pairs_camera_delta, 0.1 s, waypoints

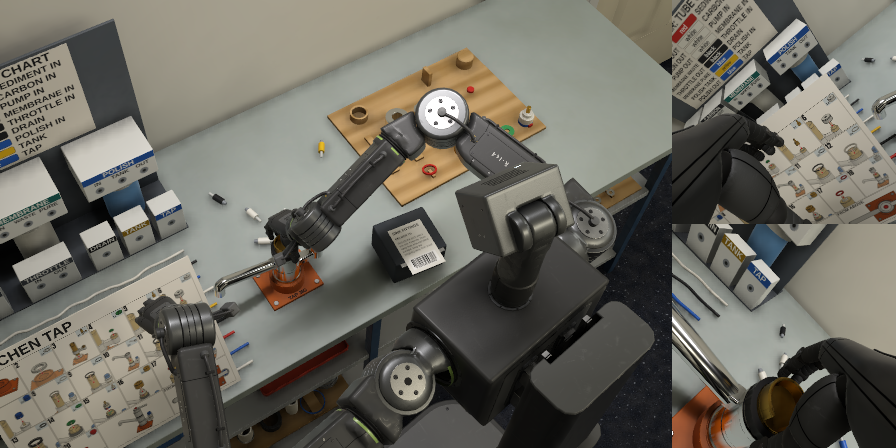R -102 44 1721, 0 55 83, -59 -67 45, 59, tips 13 3 104, 20 75 105, 5 74 105, -8 35 48, -18 35 43. L -267 178 1434, 0 55 83, 65 64 -42, 81, tips 13 10 103, 18 -89 104, 3 -90 105, -11 -90 102, -24 -88 86. Base. Camera 1597, 1 -55 -83

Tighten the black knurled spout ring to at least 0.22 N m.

R: rotation rx=+0.0 ry=-29.4 rz=-44.1 grip=+1 thumb thumb_x=+0 thumb_y=+1 thumb_z=+0 index index_x=+0 index_y=+0 index_z=+0 middle middle_x=+0 middle_y=+0 middle_z=+0 ring ring_x=+0 ring_y=-1 ring_z=+6 little little_x=+1 little_y=-2 little_z=+5 | L: position x=+0 y=+0 z=+0 rotation rx=+0.0 ry=-0.1 rz=+0.0 | base forward=+0 left=+1 turn_left=+0.0
